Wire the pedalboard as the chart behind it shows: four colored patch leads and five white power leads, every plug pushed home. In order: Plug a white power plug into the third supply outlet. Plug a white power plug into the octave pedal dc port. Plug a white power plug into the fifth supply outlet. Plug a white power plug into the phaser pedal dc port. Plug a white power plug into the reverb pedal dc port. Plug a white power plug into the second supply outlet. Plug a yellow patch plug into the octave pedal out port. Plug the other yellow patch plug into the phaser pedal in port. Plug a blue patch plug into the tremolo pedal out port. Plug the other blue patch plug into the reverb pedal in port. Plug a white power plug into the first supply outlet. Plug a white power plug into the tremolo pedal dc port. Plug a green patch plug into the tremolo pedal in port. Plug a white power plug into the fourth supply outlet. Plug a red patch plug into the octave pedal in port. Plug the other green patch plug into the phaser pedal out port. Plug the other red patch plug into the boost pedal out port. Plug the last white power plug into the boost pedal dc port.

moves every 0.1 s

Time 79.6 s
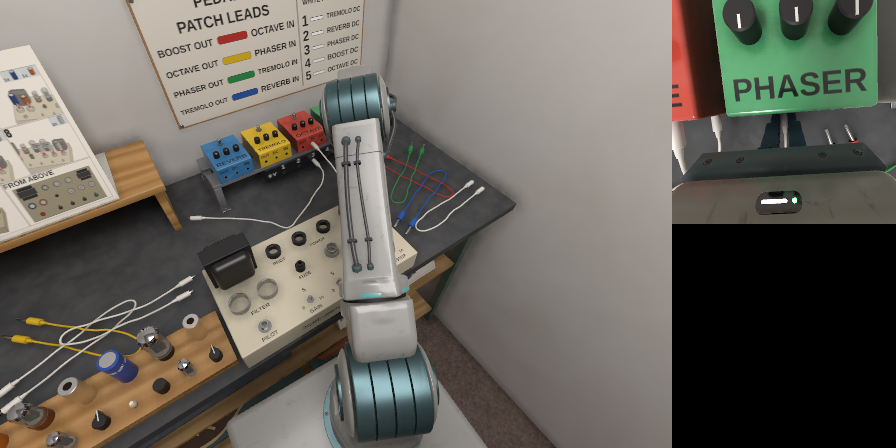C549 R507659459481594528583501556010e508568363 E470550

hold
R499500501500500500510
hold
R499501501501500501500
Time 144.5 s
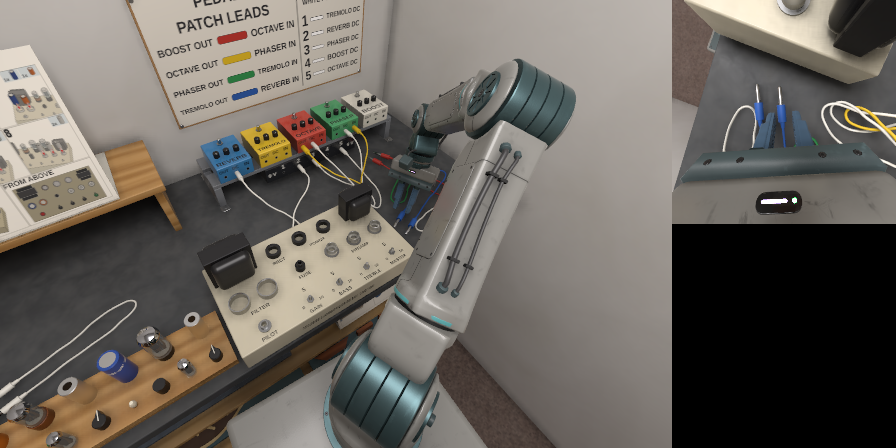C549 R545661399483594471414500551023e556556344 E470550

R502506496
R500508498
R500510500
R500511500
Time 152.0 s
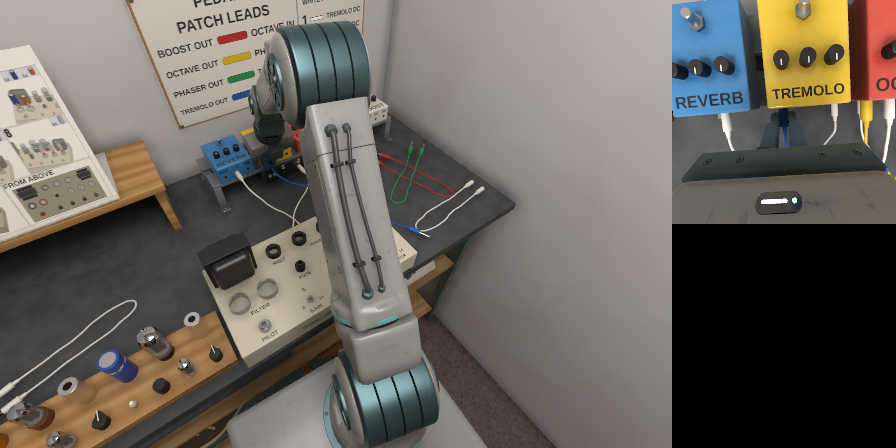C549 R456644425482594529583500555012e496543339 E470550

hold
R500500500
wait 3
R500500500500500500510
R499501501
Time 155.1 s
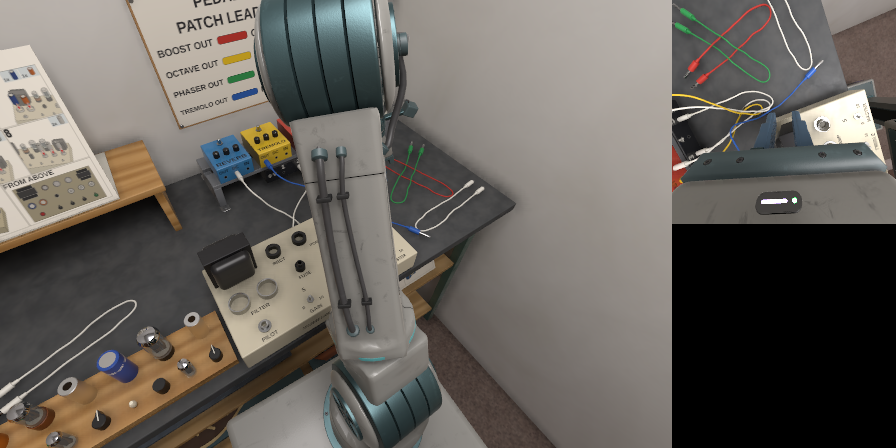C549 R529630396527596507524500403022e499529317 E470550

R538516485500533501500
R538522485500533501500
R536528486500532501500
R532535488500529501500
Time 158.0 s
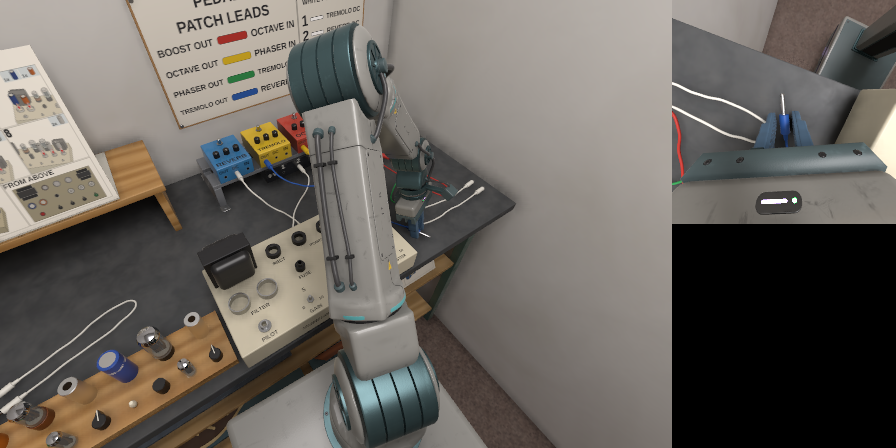C549 R552666385522597487448500414022e500547345 E470550

R492500504
hold
hold
hold
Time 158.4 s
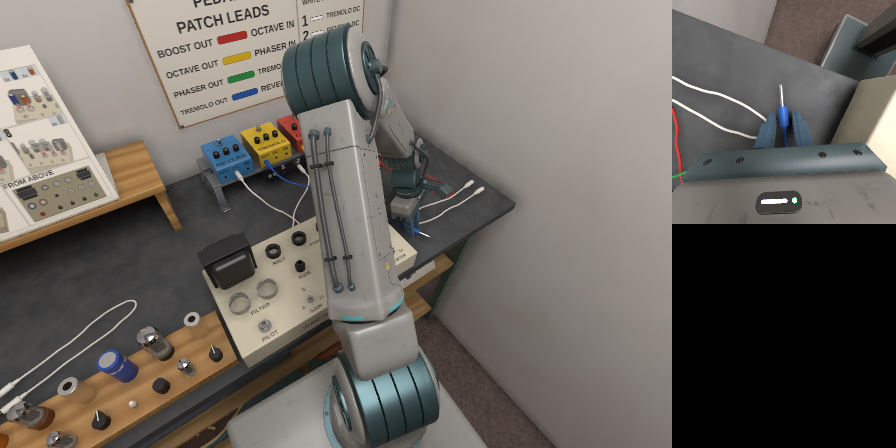C549 R550666386522597487448500414022e499547345 E470550

hold
R500501500500500500478
hold
hold
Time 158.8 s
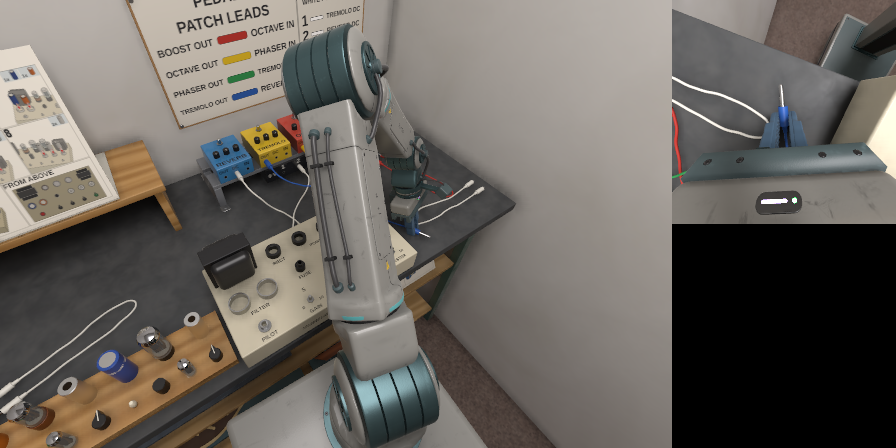C549 R550667386522597487448500414012e499548345 E470550

hold
hold
R500491501
R500479502500498500500
R497467506500491500500
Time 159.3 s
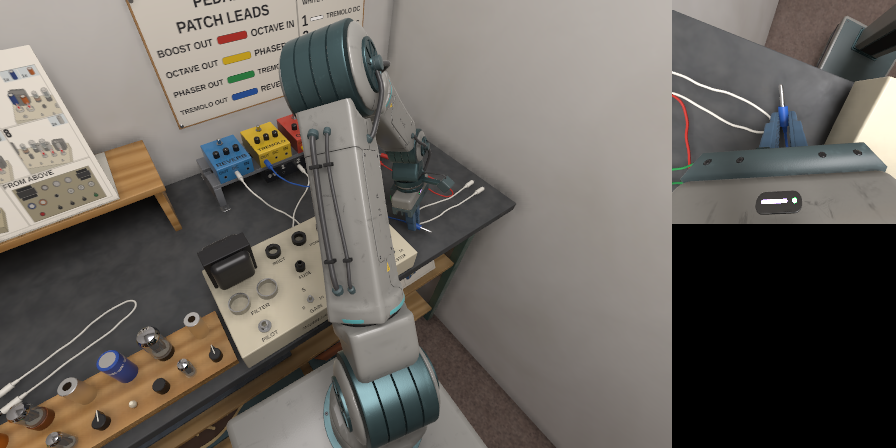C549 R550660387523597488451500413012e499545343 E470550

R492461513499483500500
R483461525499475500500
R476465536500470500500
R472469541500467500500
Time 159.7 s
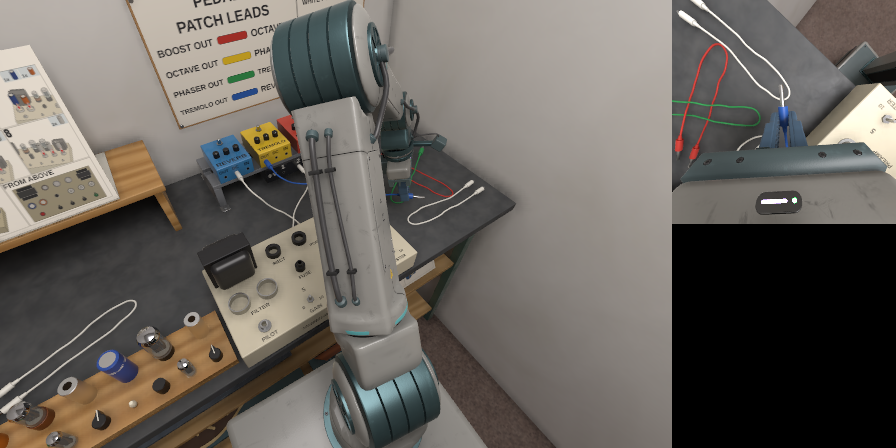C549 R542644399526597497488500401012e499539334 E470550

R471473540500466500500
R469476535500466500500
R467478531500466500500
R463480525500466500500
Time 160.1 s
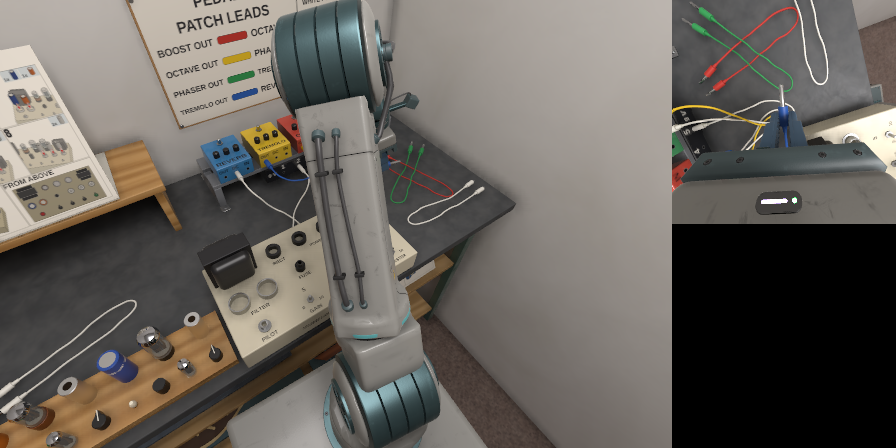C549 R528634414524597510539499408012e499537332 E470550

R459484519501466500500
R456488512501466500500
R454491505500466500500
R453495500500466501500
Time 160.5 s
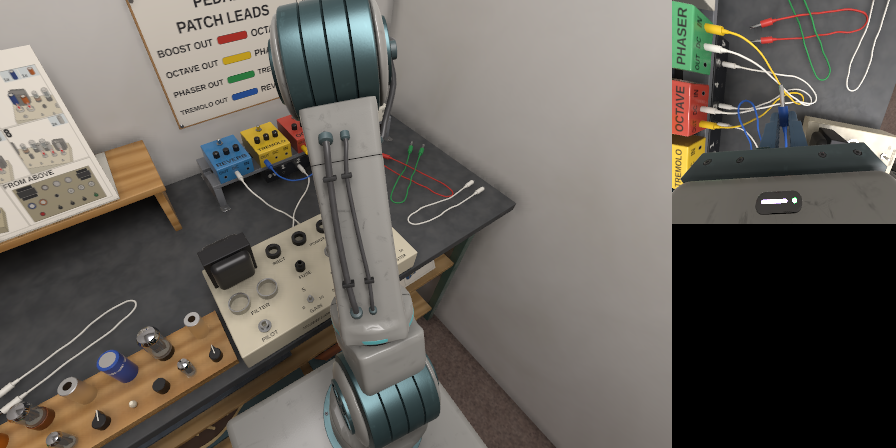C549 R509629418516596521580500440012e499534327 E470550

R453497496500466501500
R452499492500466500500
R451502488500466500500
R451504484500466501500
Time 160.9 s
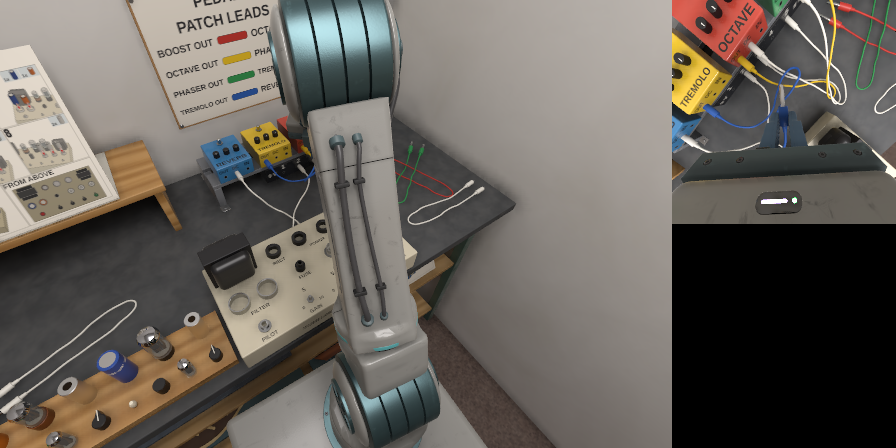C549 R488629414504596526599500487012e500532323 E470550

R451506481500466501500
R449508478500467501500
R447510477500468500500
R451515483500471500500
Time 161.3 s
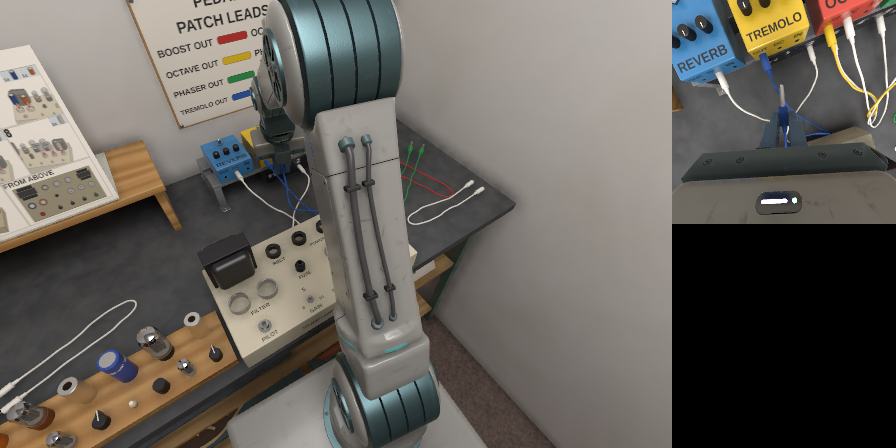C549 R465633405491596525593500536012e500531321 E470550

R456520492500476501500
R466522504500484501500
R477521511500491501500
R485518512500496500500
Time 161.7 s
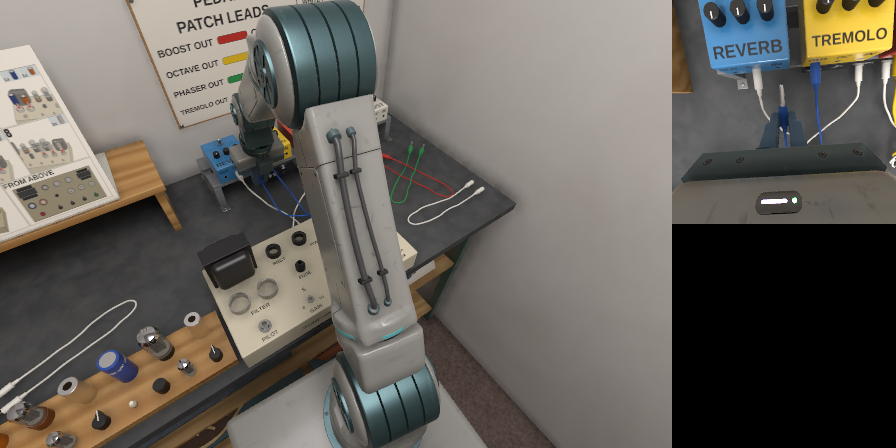C549 R452642407485596522583501555012e496536328 E470550

R492513511
R496506506
hold
R500500500
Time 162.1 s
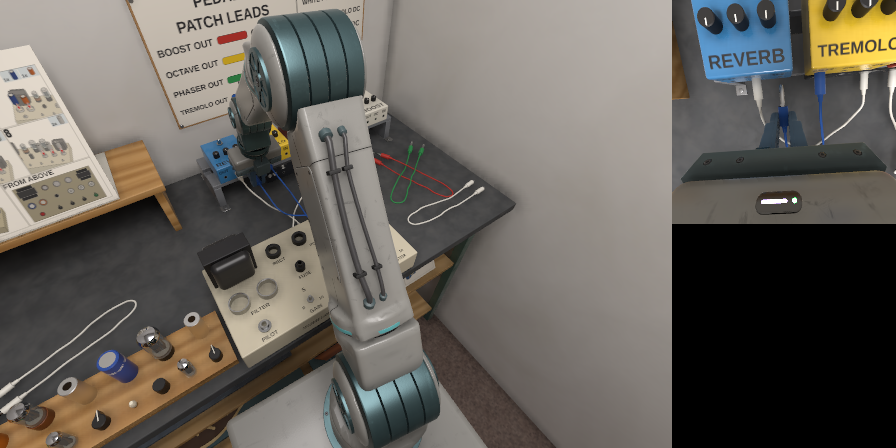C549 R451645409485596522583500555012e493539332 E470550

hold
hold
R499499502
R497499503499500500500
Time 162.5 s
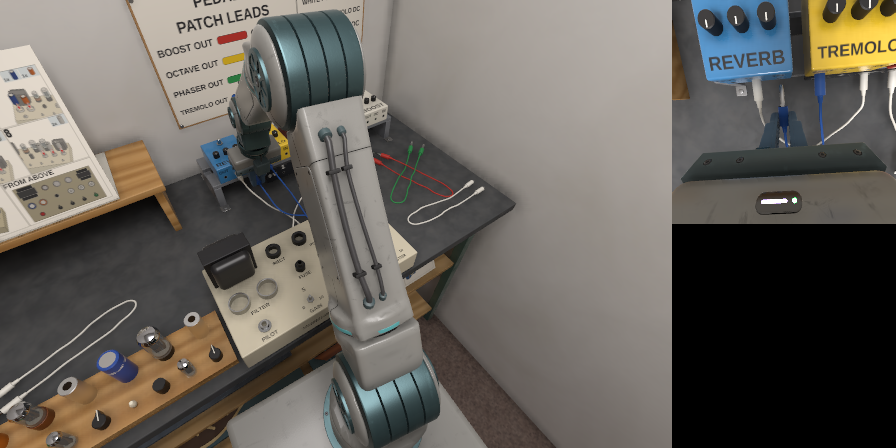C549 R450644410485596522583500555012e493539332 E470550

R496500504
R497500504
R497499504
R497500505
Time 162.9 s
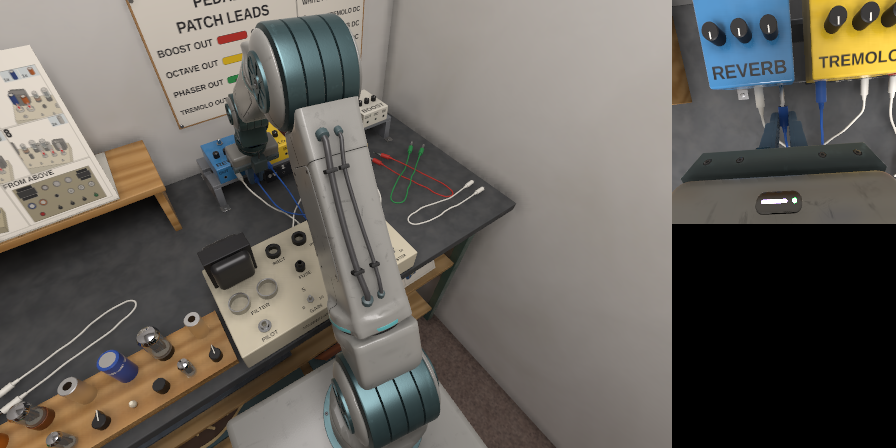C549 R449644412485597521583501555012e492540334 E470550

R497501505
R497500505
R497500505
R497500505
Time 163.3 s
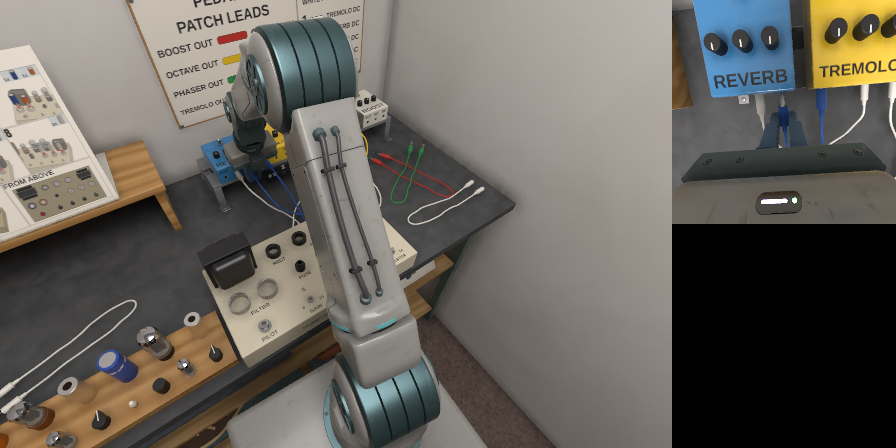C549 R447644414485597521583501555012e491541335 E470550

R496500506
R496500507500500500500
R496500506
R496500506
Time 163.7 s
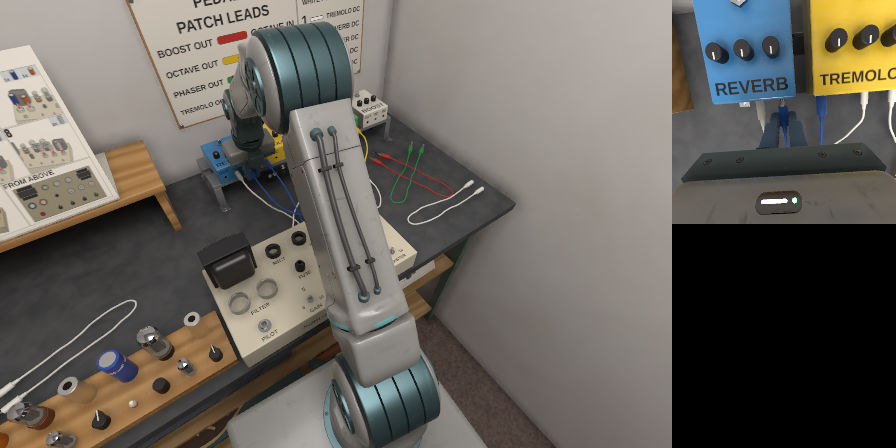C549 R446644415486597520583501555012e490543337 E470550

R495501507
R494501508
R494501510
R494501509
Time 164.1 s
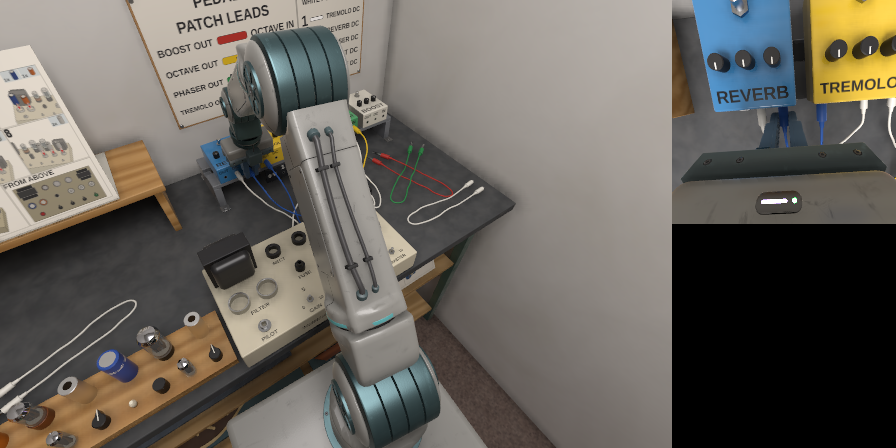C549 R445644417486597520583501556012e490544338 E470550

R495501508
R495501508
hold
hold
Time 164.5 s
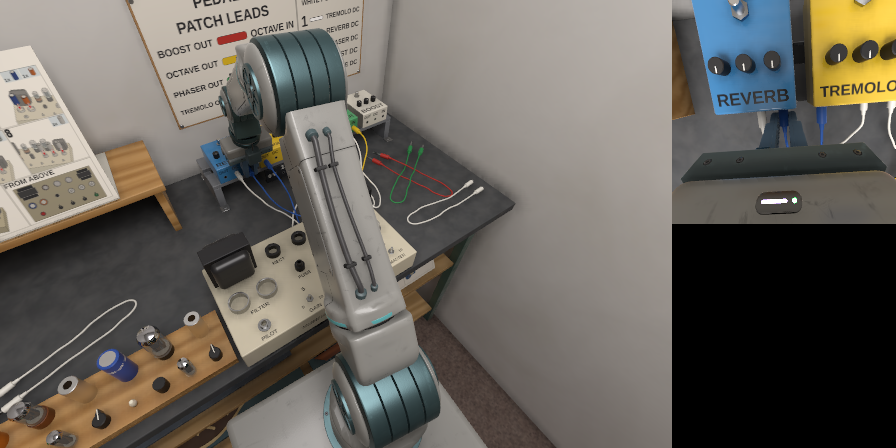C549 R444644418486597520583501556012e489545340 E470550

R497501505
R498501503
R498501502
hold
hold
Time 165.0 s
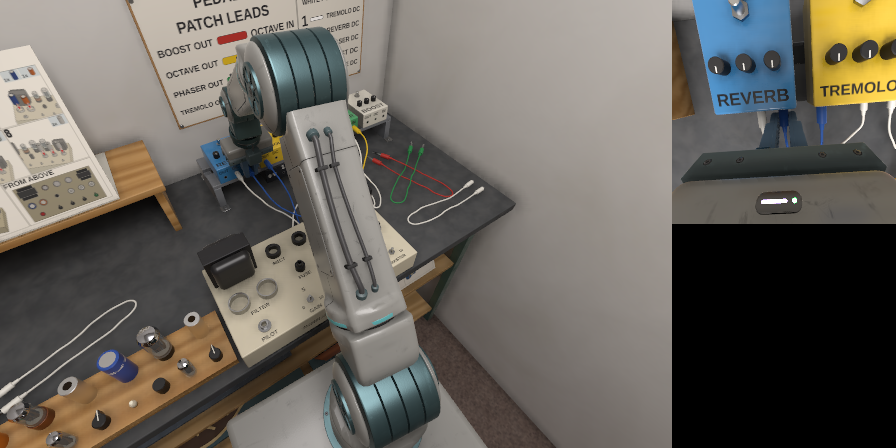C549 R445644418486597520583501556012e489545339 E470550

R500501501500500500500
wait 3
R500500500
hold
hold
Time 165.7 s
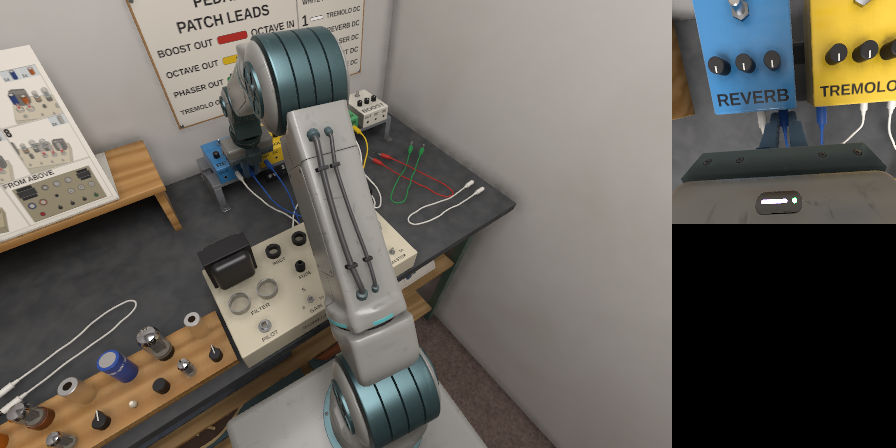C549 R445644417486597520583501556012e490544338 E470550

hold
R500500500500500500510
R499500501
hold
R499500501501500500500
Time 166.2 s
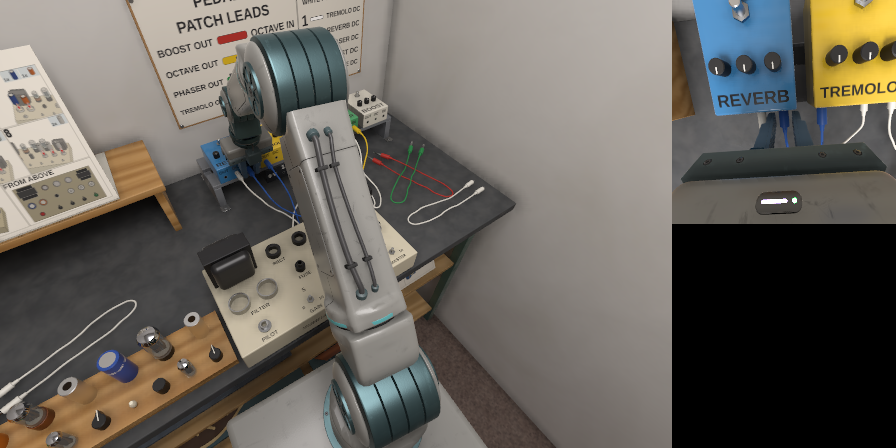C549 R445644418486597520583501556022e489545338 E470550

R500500500
R501494498
R502485495500499500500
R496480485500497500500
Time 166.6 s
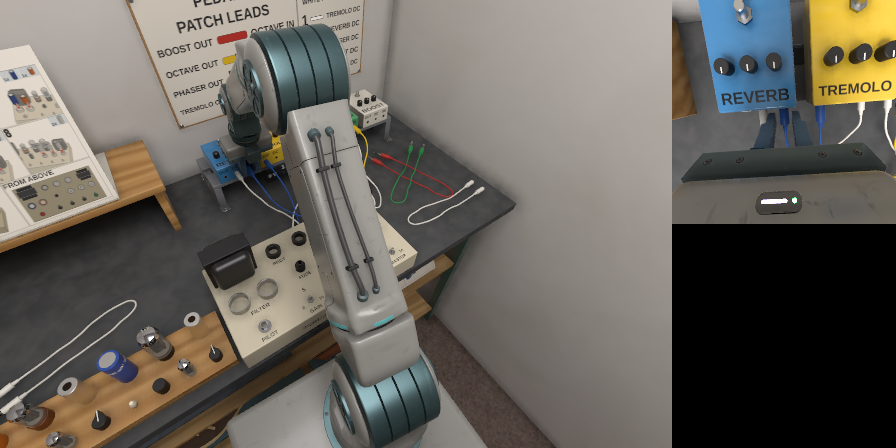C549 R445641417486597521583500556022e490543336 E470550

R486481474500494500500
R475486464500491500500
R469491456500488500500
R465496453500484500500
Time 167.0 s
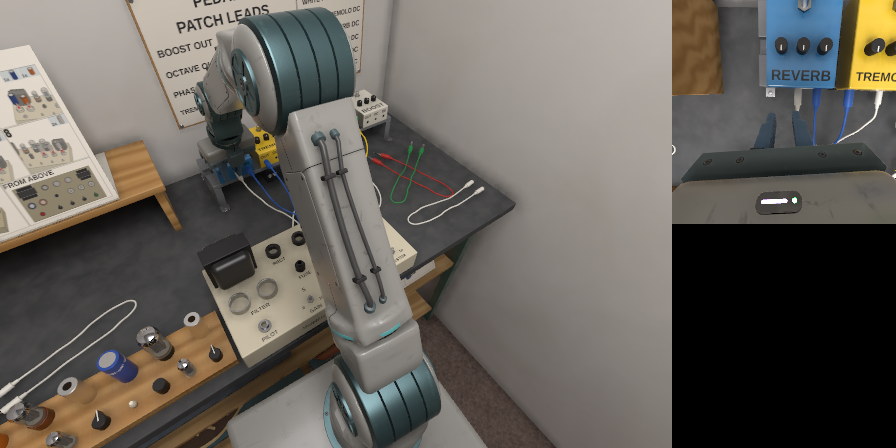C549 R435635402483597520575500566022e490537327 E470550

R464499452501482501500
R463502452500480501500
R463502452500478501500
R462504452500477501500
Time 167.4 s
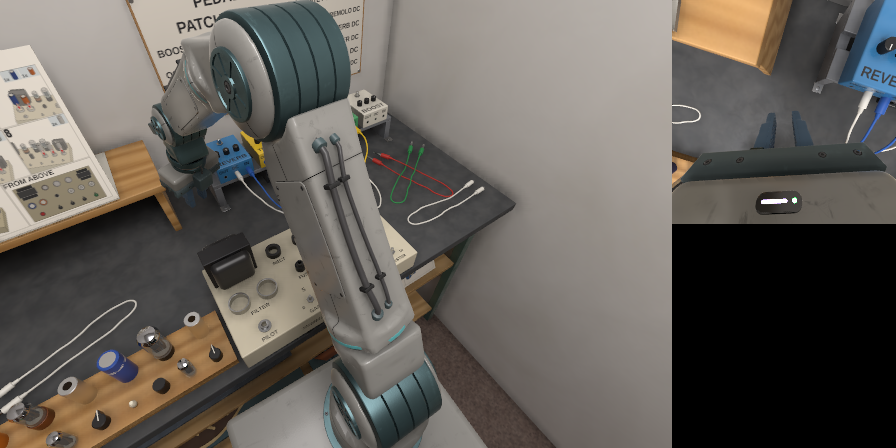C549 R419635381477596514552500586022e488534321 E470550

R462505452501476501500
R462506452500475501500
R463506453500474501500
R463507453500474502500
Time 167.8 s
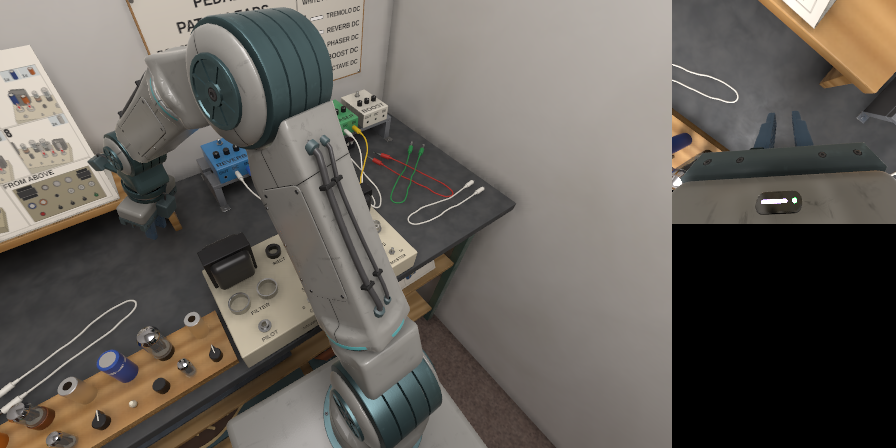C549 R403638360472596505516499599022e484535320 E470550

R463507453500474502500
R463508452500474501500
R463509453500474501500
R463510453499474502500
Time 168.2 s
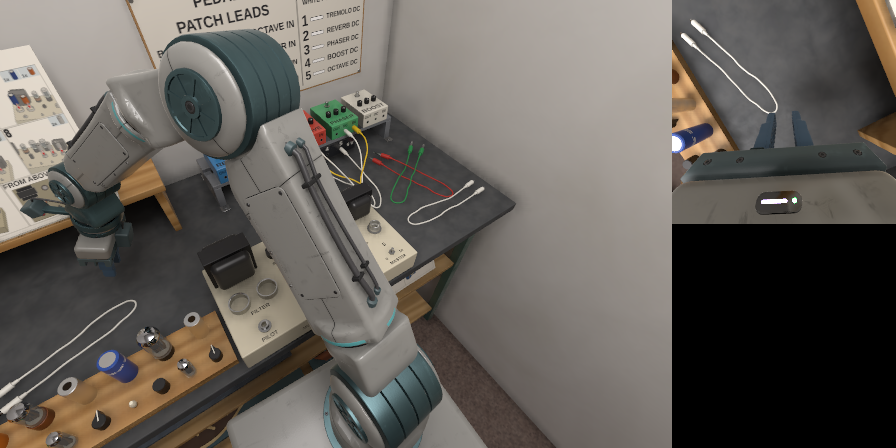C549 R386641340470595494477499597022e476540322 E470550

R464510453499475502500
R465511453499477501500
R464511453499478501500
R464512454499480501500
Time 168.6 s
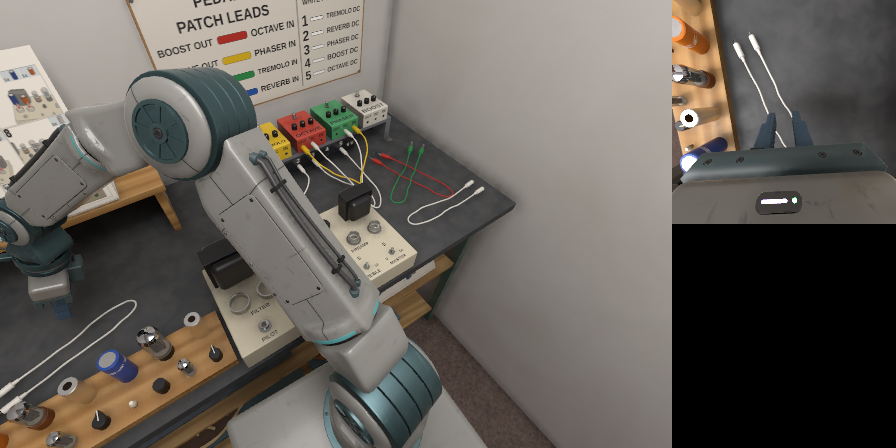C549 R371646319473595482444500583022e463549324 E470550

R465513455500481501500
R467514457500484501500
R469514460499487501500
R474514467499490501500
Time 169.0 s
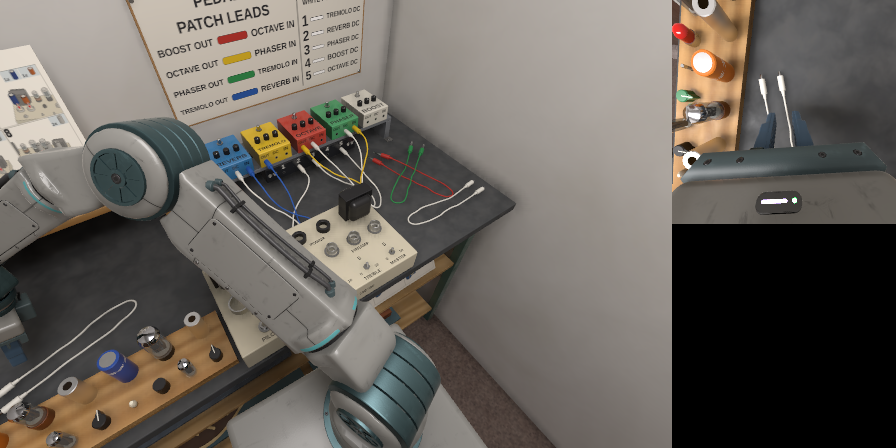C549 R356652301478594475425500566022e449561320 E470550

R479514473500493501500
R485515481500496501500
R492516490500498500500
R497512497
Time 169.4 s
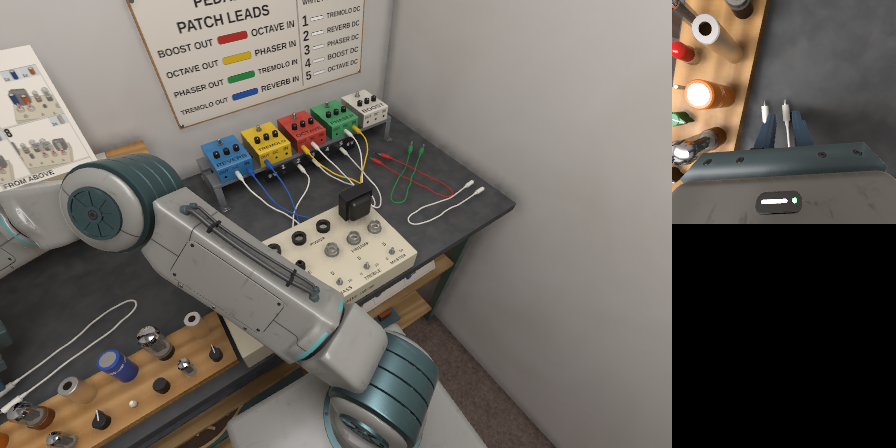C549 R349659292480594473420500560022e441569317 E470550

hold
R500500499500500501500
hold
hold
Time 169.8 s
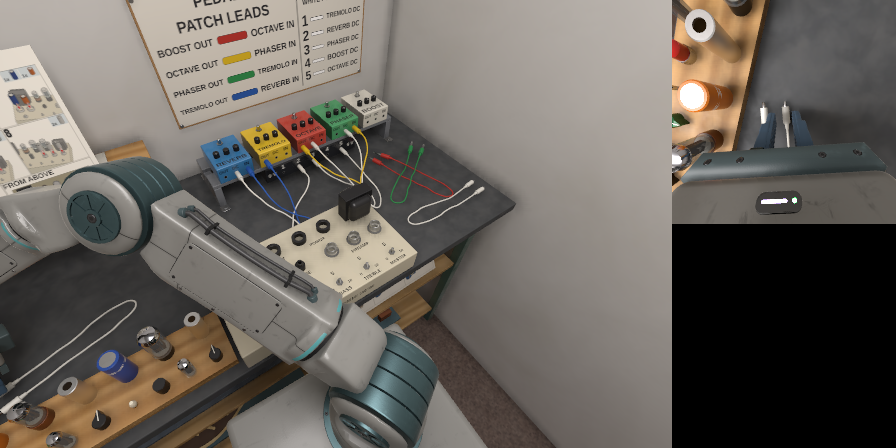C549 R349660292479594473420499560022e441569317 E470550

R500504501
R499510502499500500500
R498512502
R499511501
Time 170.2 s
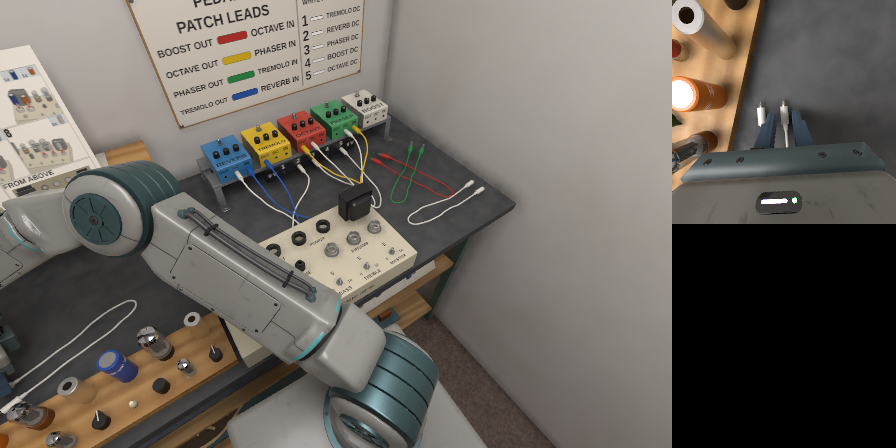C549 R348663292479594473420500560022e440572317 E470550

R500509500
R500508500
R500505500
hold
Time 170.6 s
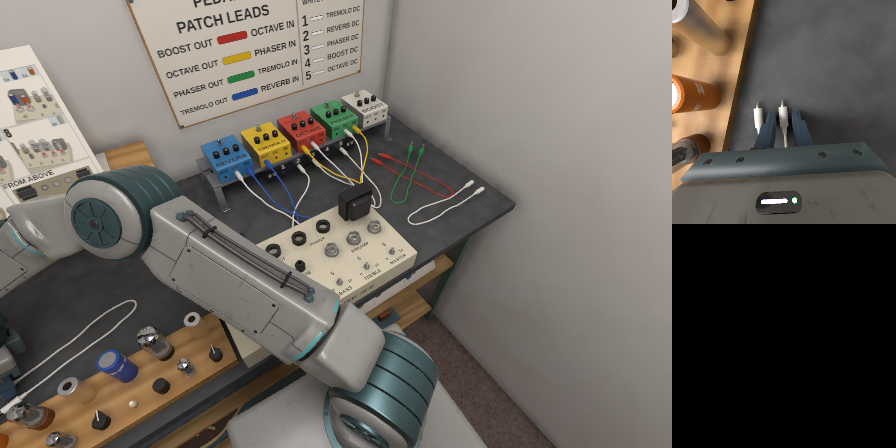C549 R348666292479594473420500560022e439573318 E470550

hold
R500501500500500500477
hold
hold
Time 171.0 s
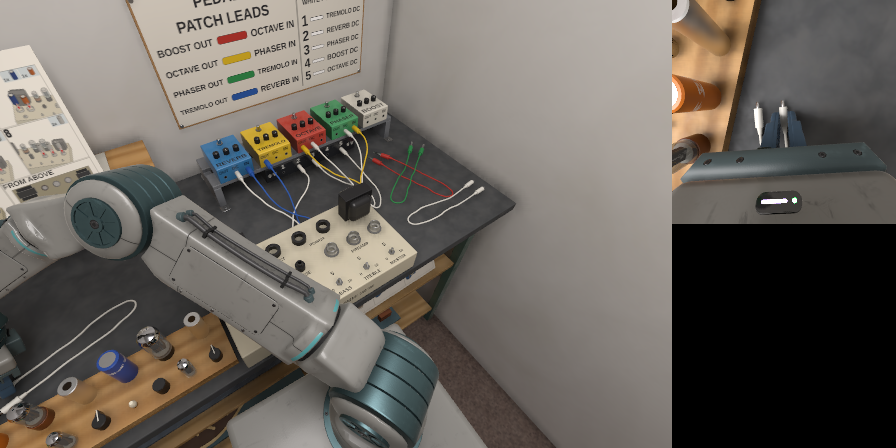C549 R348666292479594473420500560010e439573318 E470550

hold
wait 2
R500491500
R501480502500501500500
R503469508500504500500
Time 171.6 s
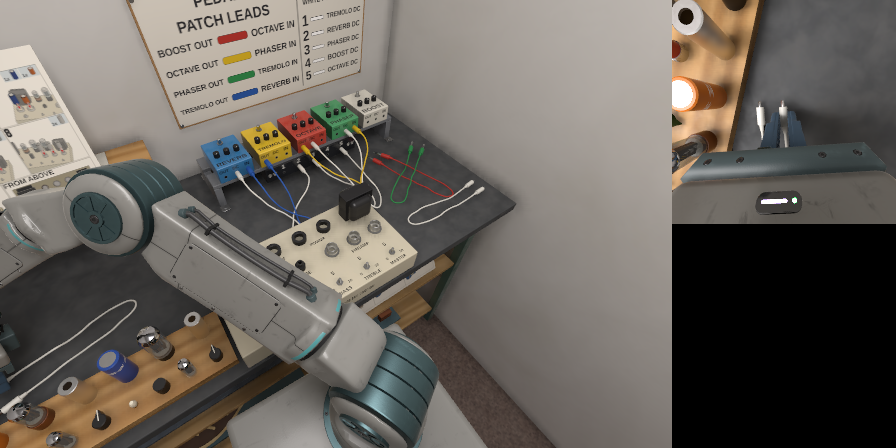C549 R349661293479594473421500561010e440571318 E470550

R506464517500506500500
R513469533500509500500
R519477547499512500500
R522483553499513499500
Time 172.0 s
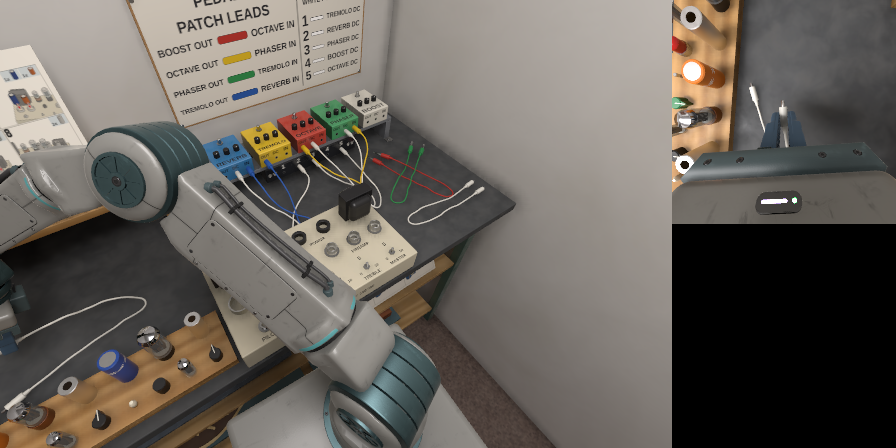C549 R355648309474594476431500573010e449561322 E470550

R524486554500513499500
R528488552500515500500
R532489551500516500500
R536490549500516500500
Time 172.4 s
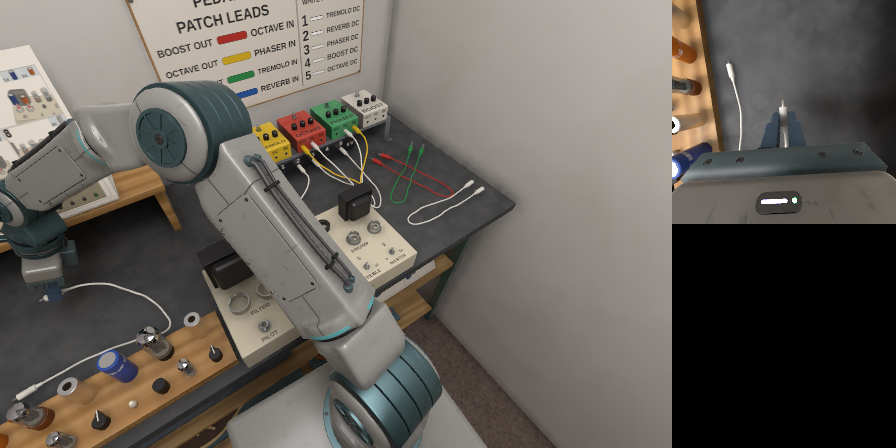C549 R368643331470594482449500586010e462553328 E470550

R538491546500516500500
R540492544500517500500
R542493543500518499500
R544493542500518499500
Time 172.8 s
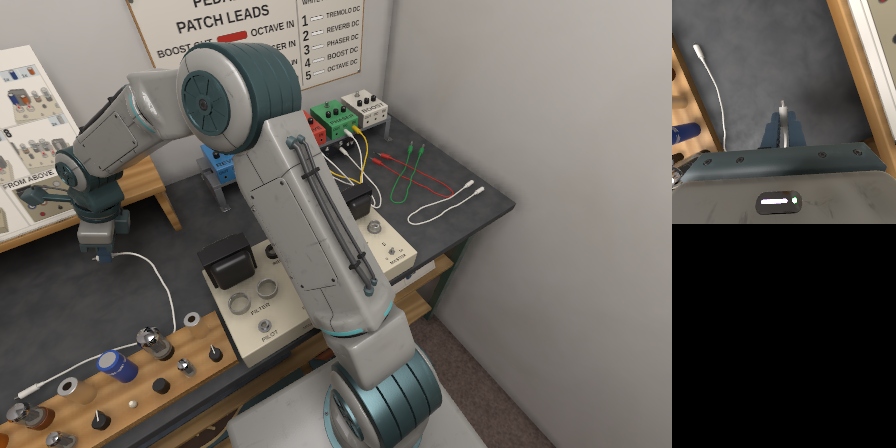C549 R386640350466594491474500596010e476544330 E470550

R544493541500518500500
R546494541500519500500
R546494540500519500500
R547493539500519500500
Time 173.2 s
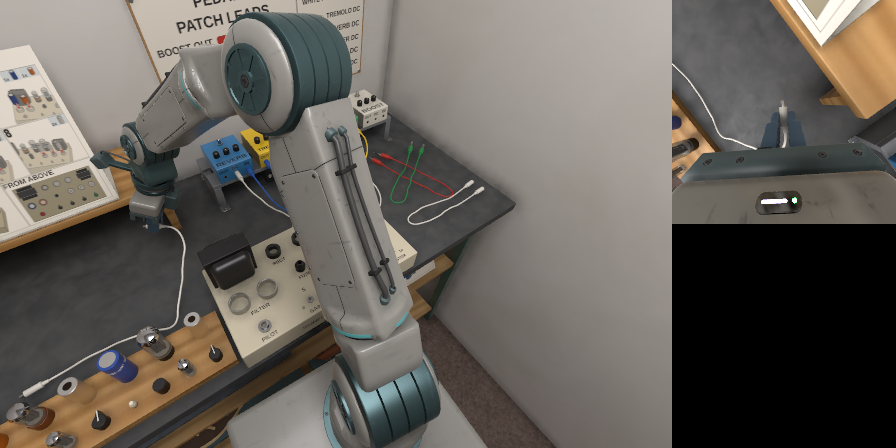C549 R406637368464593501502500600010e489538328 E470550

R548493538500519499500
R548493536500519499500
R549493536500518500500
R550492535500518500500
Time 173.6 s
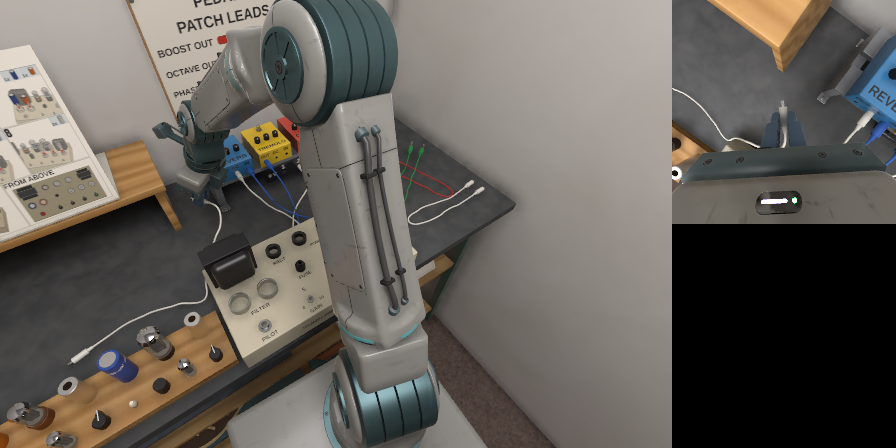C549 R427634384466593510530500595010e499533325 E470550

R552492534500518500500
R551493532500518499500
R551493533500518499500
R551494534500517500500
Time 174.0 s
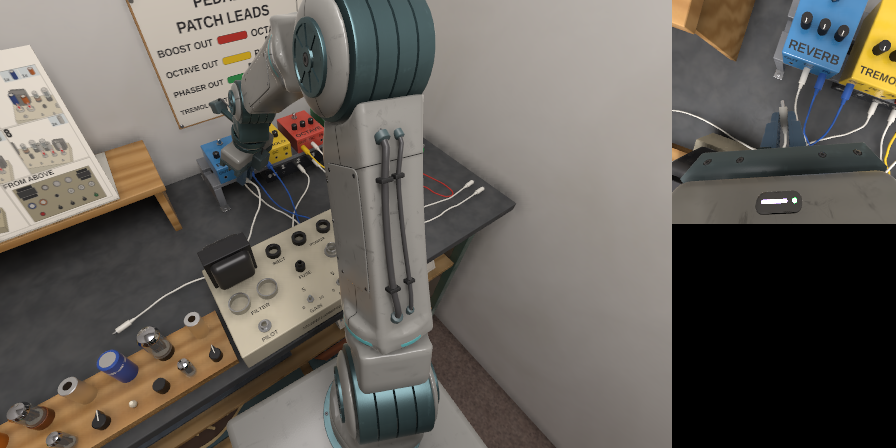C549 R450631398470594519555500584010e506531323 E470550

R551495534501516500500
R551500534501515500500
R547508533500515500500
R535526529500514500500
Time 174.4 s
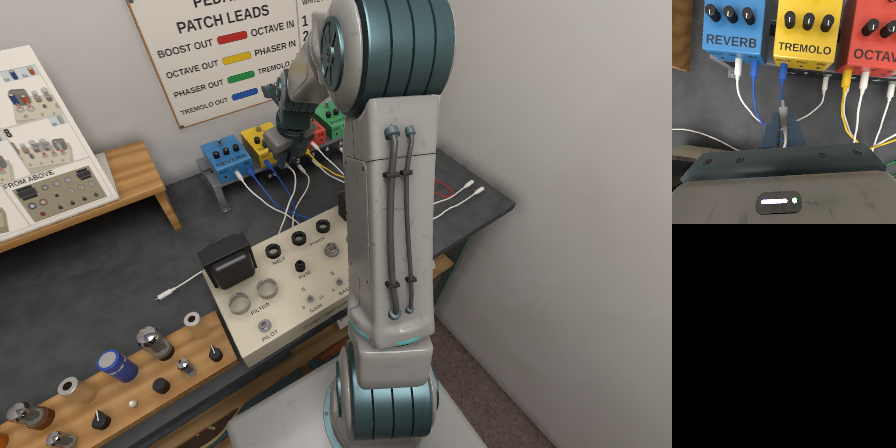C549 R471633413475593526572500569010e511532326 E470550

R520541524500513499500
R504546520501511499500
R494543519501509500500
R489535517500506500500
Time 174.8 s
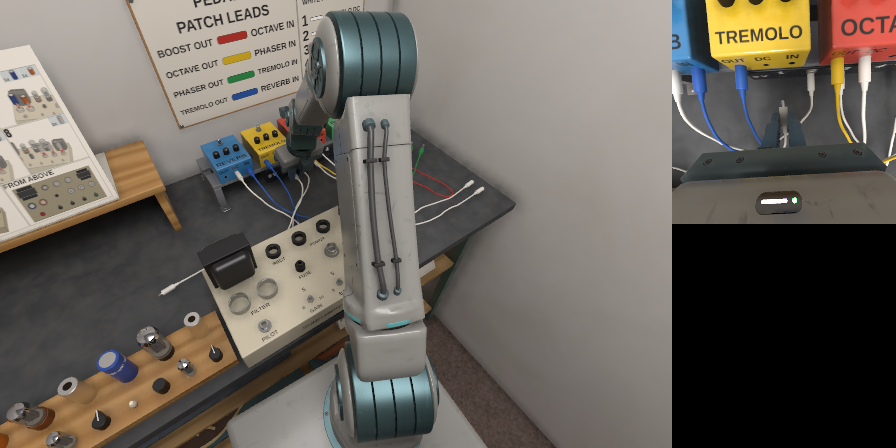C549 R472651422480593529582500557010e507540338 E470550

R488528517500503500500
R489519514
R492513511
R496506506
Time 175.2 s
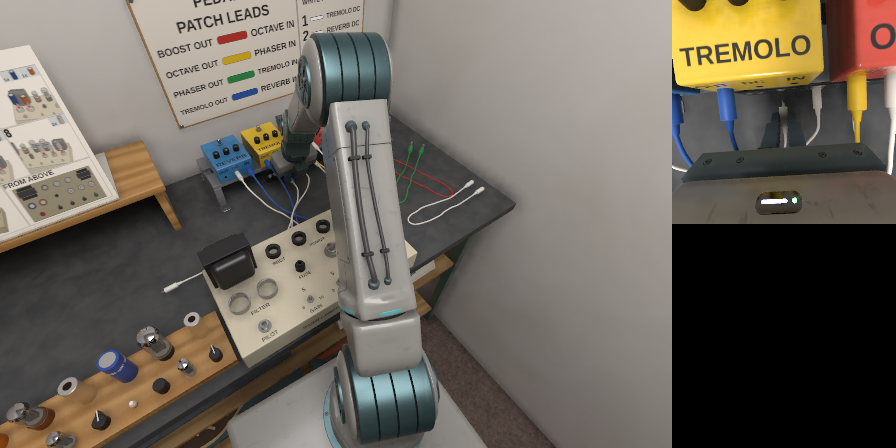C549 R468659427480594529583500556010e503548346 E470550

hold
R500500499
hold
hold
R499500500
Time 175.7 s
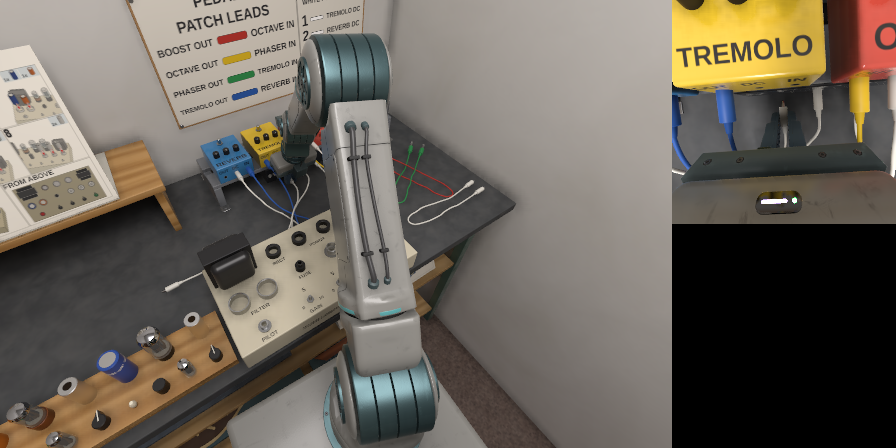C549 R468659427480593530583500556010e503548347 E470550

R498499502
R497499504
R497499505501501500500
R497499505
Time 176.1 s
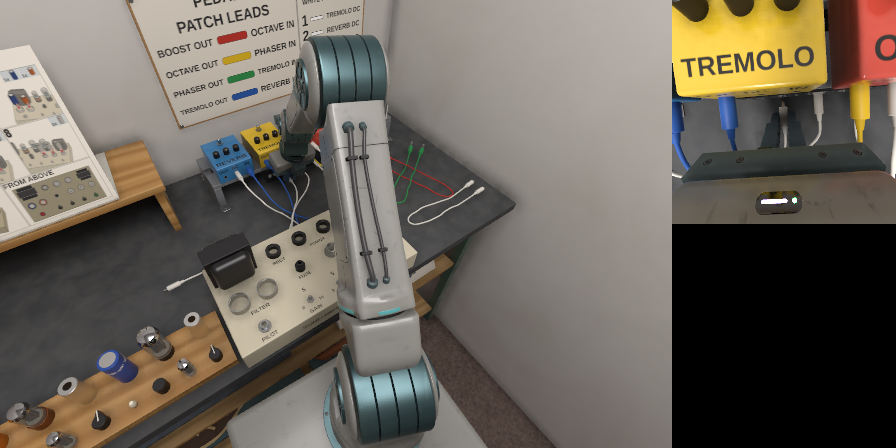C549 R467659429480593530583500555010e502549347 E470550

R497499504500500500500
R497500504
R496500505
R496500506
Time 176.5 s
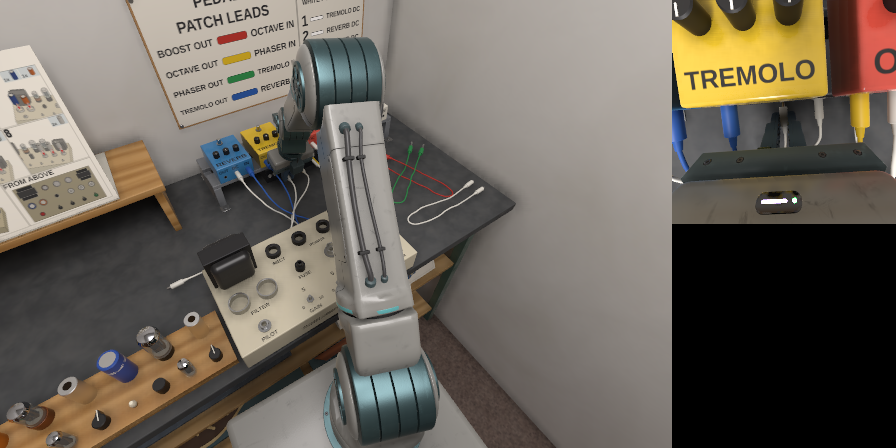C549 R466659430480594529583500555010e501550348 E470550

R495500507
R495500508
R494500510
R495500507
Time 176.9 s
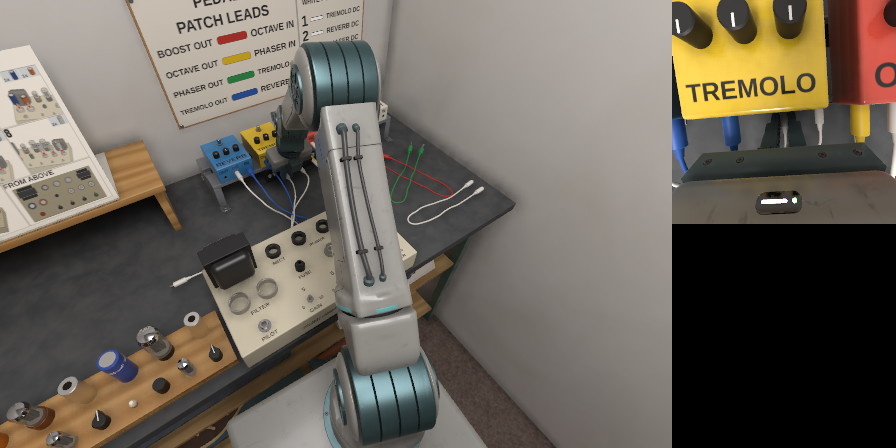C549 R465659432481594529583500555010e500551349 E470550

hold
R497500506
R498500504
R498500503
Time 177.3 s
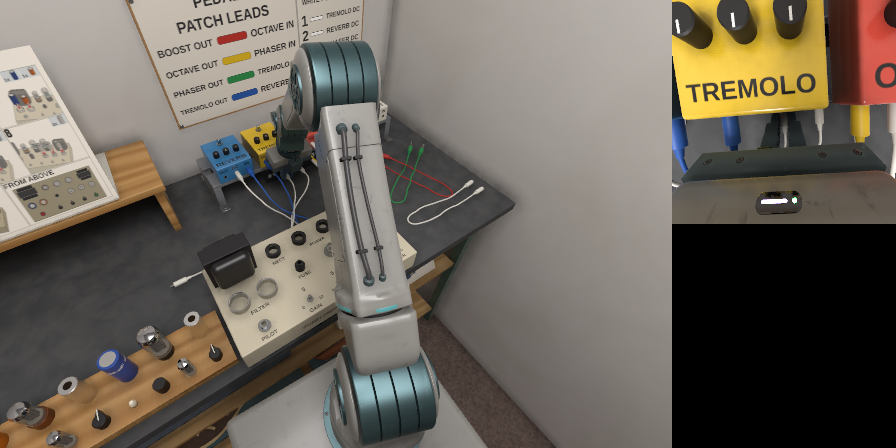C549 R465659432481594529583500556010e500551349 E470550

hold
R498500503
hold
R500501501500500500500
hold
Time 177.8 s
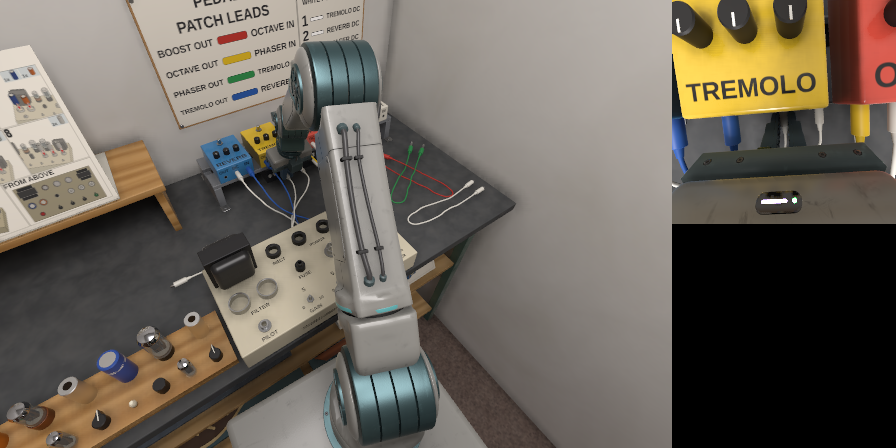C549 R465659432481594529583500556010e500551349 E470550

hold
hold
hold
R500500500
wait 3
